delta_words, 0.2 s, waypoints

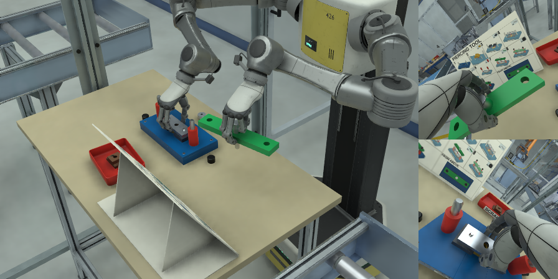R -162 927 1357, 1 100 -1, -81 0 -59, 39, tips 14 23 134, 26 77 136, 7 78 135, -11 47 60. L 34 789 1095, 0 100 0, 63 0 78, 41, tips 14 -21 134, 26 -78 135, 6 -78 135, -11 -47 60. Base. Camera 986, -3 59 81, 100 5 0

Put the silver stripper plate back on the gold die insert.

R right 1 up 1 away 1 open 2t500499500i500501500m500501500r500500500 L up 2 tipaway 0 close 15t506456484i497523493m499521492r500501500 B500500500
